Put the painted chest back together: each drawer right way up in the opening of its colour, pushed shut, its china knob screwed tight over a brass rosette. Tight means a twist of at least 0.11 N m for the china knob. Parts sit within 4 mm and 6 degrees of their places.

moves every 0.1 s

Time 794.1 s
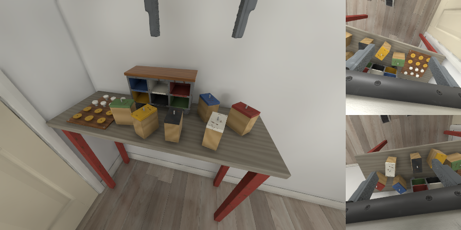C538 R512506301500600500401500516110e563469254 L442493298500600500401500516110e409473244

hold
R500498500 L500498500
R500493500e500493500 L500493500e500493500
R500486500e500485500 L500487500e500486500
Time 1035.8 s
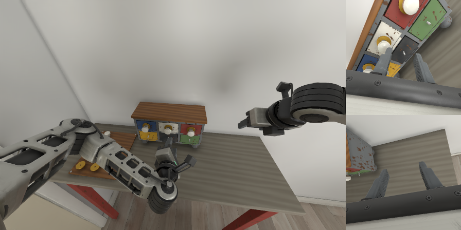C538 R574578326507583556599500489062e624515250 L503603327510530595534588468045e435565305

L444516500472489480500
L443514500472486481500
L442513499472484483500
L442512497473483484506
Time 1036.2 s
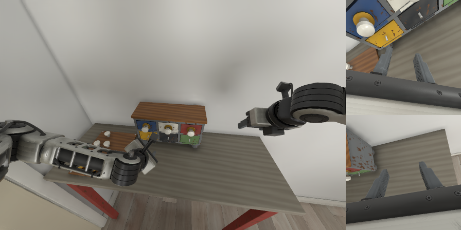C538 R574578326507583556599500489062e624515250 L476610327507568573567551446045e405558294

L441511495473481485500
L439510494473479487500
L439508491474477489500
L439506489475476491500
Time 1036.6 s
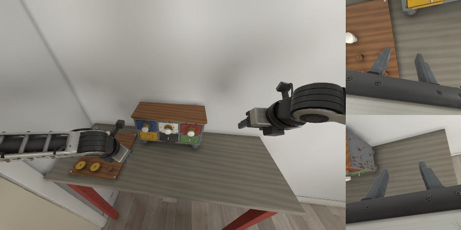C538 R574578326507583556599500489062e624515250 L450614324503590544590517459051e386546275

L439505486475476492500
L439505485476476494500
L442506486477476497500
L449508487479478498500
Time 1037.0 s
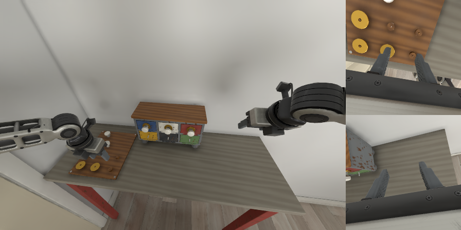C538 R574578326507583556599500489062e624515250 L425616318501599511600500491051e379540261

L465510491485485499500
L480512494491492501500
L492508497496497501500
L498503499
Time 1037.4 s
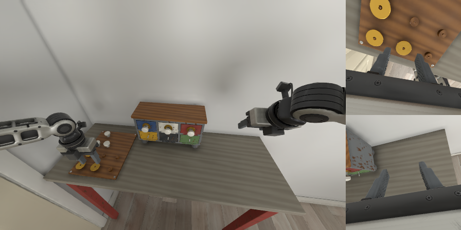C538 R574578326507583556599500489062e624515250 L417620316501600500600499502051e378539260

hold
hold
L501506499
L502512499
L501518499500499501500
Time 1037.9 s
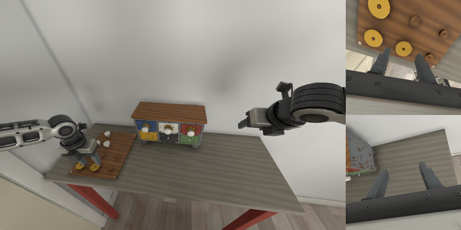C538 R574578326507583556599500489062e624515250 L417622316500600500600500502051e379540261

L501521499
L500517499500500500500
L500510500
L500505501
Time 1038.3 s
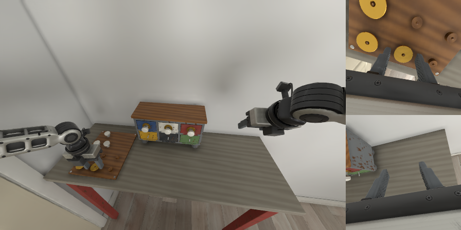C538 R574578326507583556599500489062e624515250 L417629315500600500600500502051e380542263

hold
hold
L500500499500500500478
hold
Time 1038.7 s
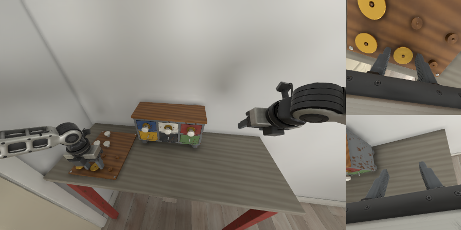C538 R574578326507583556599500489062e624515250 L417630316500600500600500502049e380542263

hold
hold
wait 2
L500492500
L502484502502500500500
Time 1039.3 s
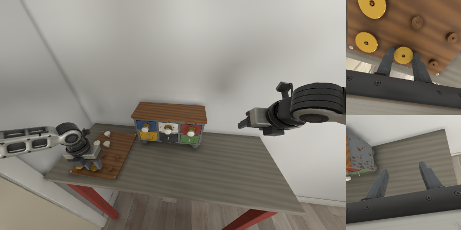C538 R574578326507583556599500489062e624515250 L417629315500600500600500502037e379542263

L513477507512500499500
L526476512522500498500
L534482515528500497500
L537491516529500496500
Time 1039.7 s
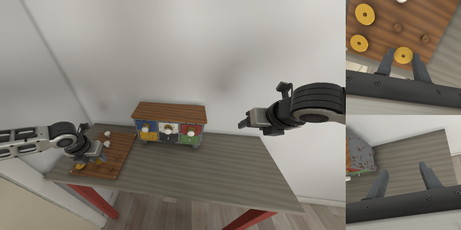C538 R574578326507583556599500489062e624515250 L426620320502596527600498502037e378539258

L537496516529500496500
L536497515529500496500
L535496514529500496500e508515519
L536496515530501496500
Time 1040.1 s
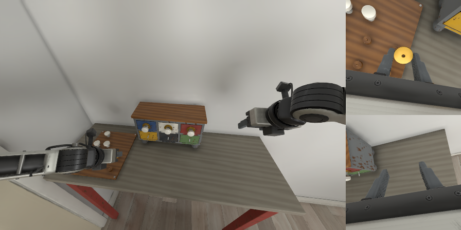C538 R574578326507583556599500489062e624515250 L442619326507576564600492499037e380544263

L537495517531501496500
L539495517533500496500
L542493518536500496500
L543492520536500495500
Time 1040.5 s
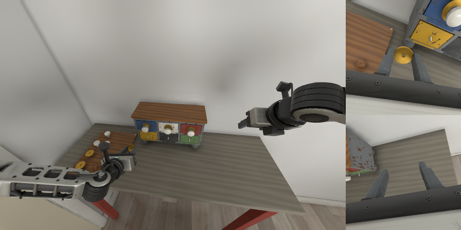C538 R574577326507583556599500489062e624515250 L459617333511537592599488494037e390561275

L542492522534500495500
L532494521525500497500e537532518
L519496519513500499500e523514513
L507498514505500500500e510503507
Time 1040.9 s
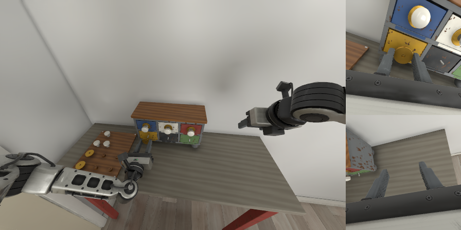C538 R574577326507583556599500489062e624515250 L472614342511501599598486489037e405575282

L502499506
hold
hold
hold
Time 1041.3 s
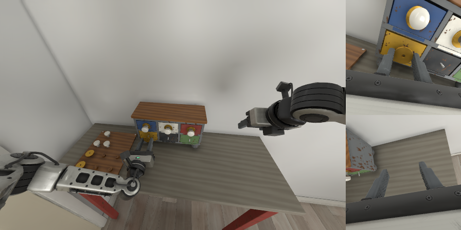C538 R574578326507583556599500489062e624515250 L473614343511500599598486489037e406575283

L500500502
L500500504500501500500
L500500505
L499500505
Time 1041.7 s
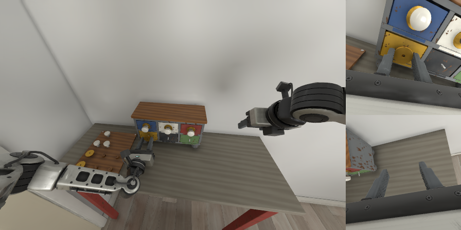C538 R574578326507583556599500489062e624515250 L473614345512500599598486488037e406575283

L500500506
L501500506
L501500506
L501500505
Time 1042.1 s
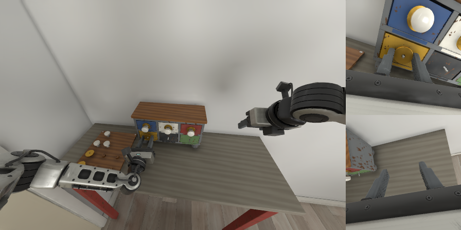C538 R574578326507583556599500489062e624515250 L473614348512500599598486488037e406575284

L501500505
L501500504
hold
hold
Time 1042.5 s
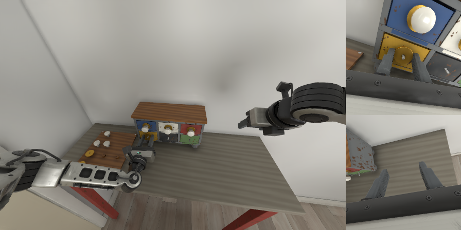C538 R574577326507583556599500489062e624515250 L473614349512500599598486488037e407575285

L500500500500500500514
hold
hold
L499500495
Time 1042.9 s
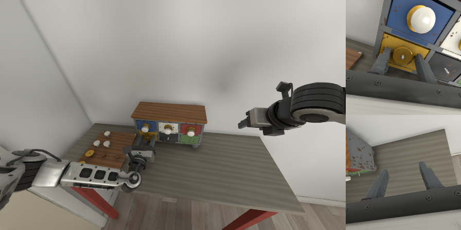C538 R574578326507583556599500489062e624515250 L473614349512500599598486488051e407575285

L498500487
L492501478496500498500
L485501474490499495500
L474502482481498491500
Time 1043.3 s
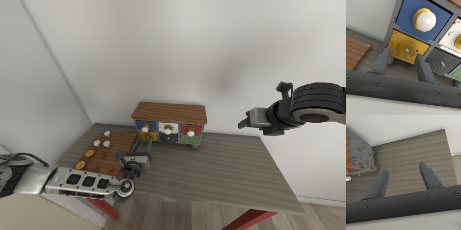C538 R574578326507583556599500489062e624515250 L469615340512510599597480491051e402573281

L466503494472497487500
L462502503467494485500
L462501505466492485500
L464501505468491486500
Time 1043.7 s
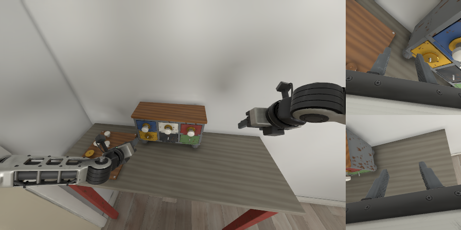C538 R574578326507583556599500489062e624515250 L452615341510552585591460514051e387557273

L467501505471490489500
L469501506473489491494
L469501506473487492500
L469500505473486493500
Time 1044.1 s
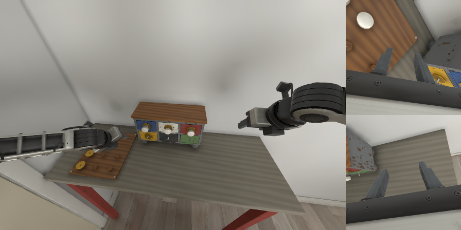C538 R574578326507583556599500489062e624515250 L440615343506577563582460541045e382546269

L467500505471485494500
L464501505468483495500e507492516
L465501504468481496500
L467502503469481498500
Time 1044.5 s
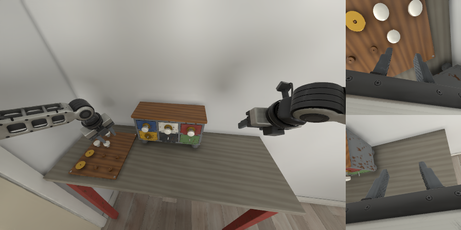C538 R574577326507583556599500489062e624515250 L425615346502597525564480574045e385542275

L475506502476486500500
L485510501486491500500
L492509500493495501500
hold
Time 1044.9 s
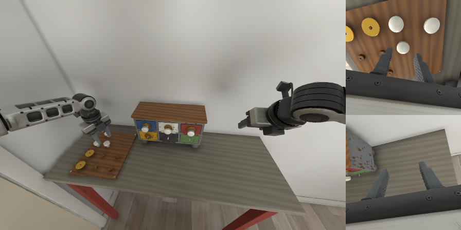C538 R574577326507583556599500489062e624515250 L418618346500600500552500585045e390544282

hold
L500506500
L500513500
L500519500
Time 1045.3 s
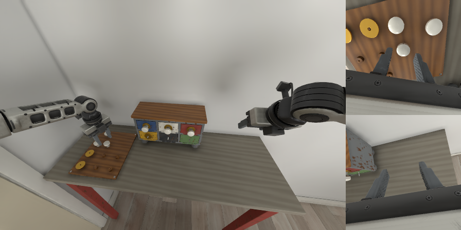C538 R574577326507583556599500489062e624515250 L417622346500600500552500586045e391545283

L500521500
L500517499
L499510500
L500505500
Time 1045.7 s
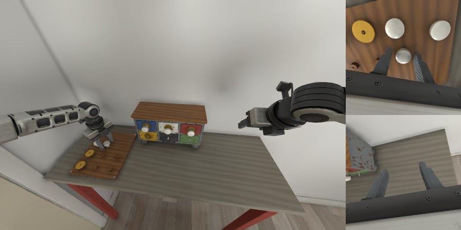C538 R574577326507583556599500489062e624515250 L417628346500600500552500586045e392548284

hold
L500501500
L500500500500500500477
hold
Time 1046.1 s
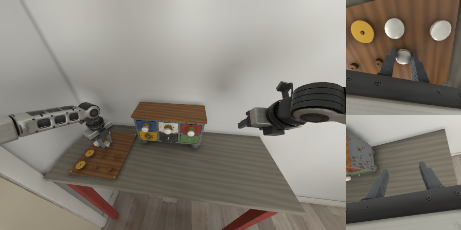C538 R574577326507583556599500489062e624515250 L417629346500600500552500585029e392548284

L500500500
hold
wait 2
L500493500
L502485500502500499500
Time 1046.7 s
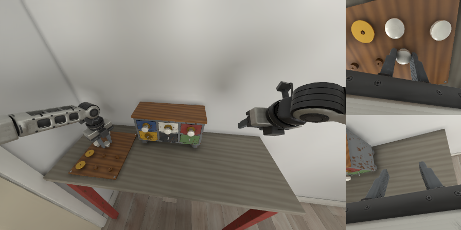C538 R574577326507583556599500489062e624515250 L417628346500600500552500585029e392548283

L511478499510496498500
L521476496518491497500
L530482494525487495500
L535492493528485493500
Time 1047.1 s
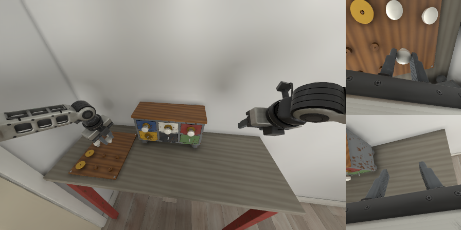C538 R574577326507583556599500489062e624515250 L423619345502598519544482588029e385544275

L535497493528486491500
L534497493526488490500
L532497494525489489500
L531498494525489488500
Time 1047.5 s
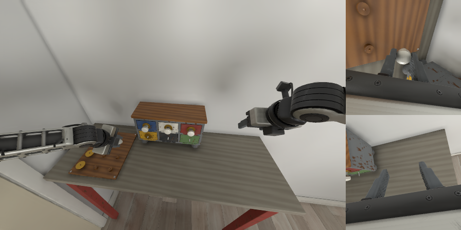C538 R574577326507583556599500489062e624515250 L438618342506582556522444580029e382546269

L532498494525490487500e507520505
L533497494526491486500e510526508
L534496494528492485500e515534509
L536495493529493483500e521543508
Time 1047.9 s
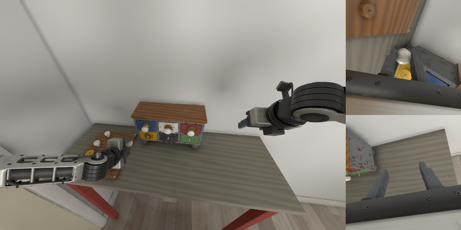C538 R574577326507583556599500489062e624515250 L452617339510554583499416555029e387558271

L537494493530494481500e527547508
L536494496529496481500
L533494500525498483500
L523496507517499489500
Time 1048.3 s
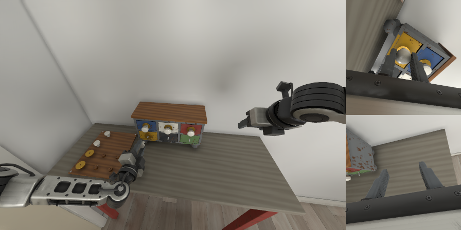C538 R574577326507583556599500489062e624515250 L469615337511508599469406511029e399577274

L512498512508500495500
L504499509503500499500
L501499504
L500499500500500500500
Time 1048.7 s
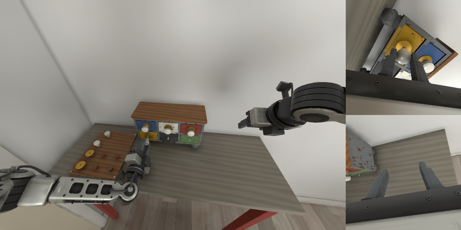C538 R574577326507583556599500489062e624515250 L472615340511500599464407504029e403580276

hold
hold
L500500502
L500500504
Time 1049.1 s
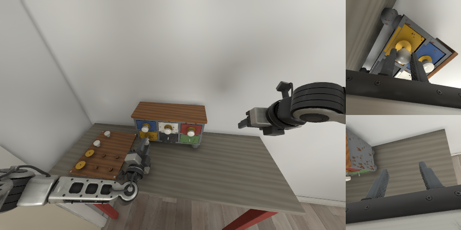C538 R574577326507583556599500489062e624515250 L472614340511500599464407504029e403580276

L500499506
L500500506
L501500506
L501500505
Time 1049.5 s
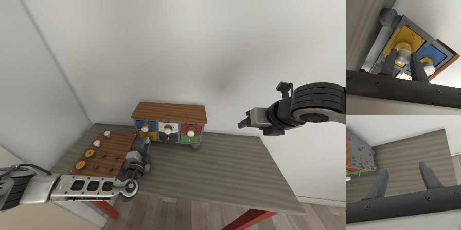C538 R574577326507583556599500489062e624515250 L472614343511500599464407504029e404580276

L501500505
hold
L500500502
L500500500
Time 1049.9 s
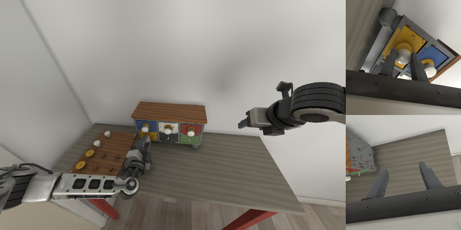C538 R574577326507583556599500489062e624515250 L472614344511500599464407504029e404580277

hold
hold
hold
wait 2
L500500500503500522500
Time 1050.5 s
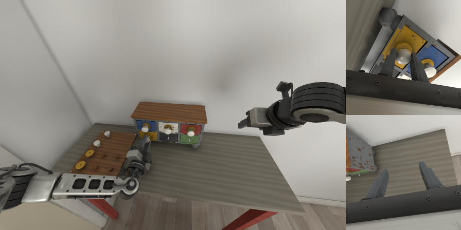C538 R574577326507583556599500489062e624515250 L472614344511500599467406504029e404580277

L500500500505500544500
L500500500506500553500e502493509
L500500500506501554500
L500500500507500554500
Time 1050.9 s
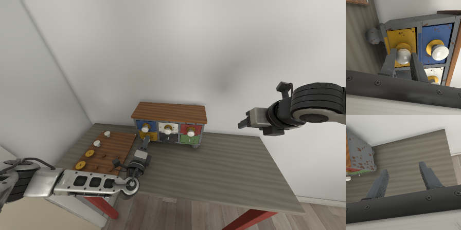C538 R574578326507583556599500489062e624515250 L472615344512500599543410495029e404578280

L500500500507500554500e503494510
L501500501506500554500
L501500501506500554500
L500500500506500554500e504492510
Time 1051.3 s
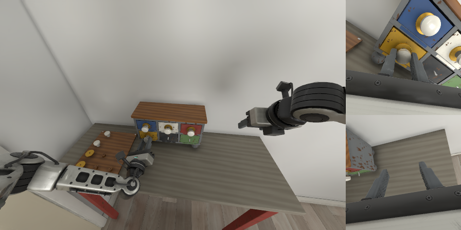C538 R574577326507583556599500489062e624515250 L473614344512500599594469489029e406575284

L500500500506500554500
L500500500506500554500
L500500501506500554500e504492510
L500500501506501554500
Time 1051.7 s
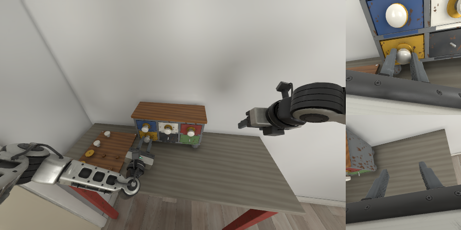C538 R574577326507583556599500489062e624515250 L472614344512500599588547490029e408572288

L500500500506500554500
L500500500506500554500e507490512
L500500501506500554500
L500500501506500554500
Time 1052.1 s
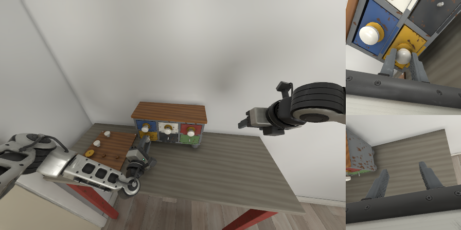C538 R574577326507583556599500489062e624515250 L472614344512500599536593496029e411568293

L500500500506500554500
L500500500506500554500e511489513
L500500501506500551500
L500500501503500532500
